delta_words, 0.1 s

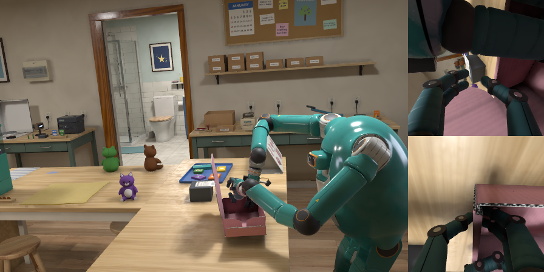R 148 693 1689, -25 97 -3, 5 -2 -100, 4, tips 0 -10 143, 12 12 144, -12 10 145. L 75 625 1704, -30 35 89, -12 91 -40, 20, tips 0 17 145, 12 -20 146, -12 -20 146. Base. Camera 732, -2 21 98, 100 8 0

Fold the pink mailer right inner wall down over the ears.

R left 1 down 3 near 1 tipaway 0 open 3t500498500i500502500m500502500 L left 1 down 25 near 1 tipnear 1 tipright 1 open 43t500542502i500499500m500499500 B500500500
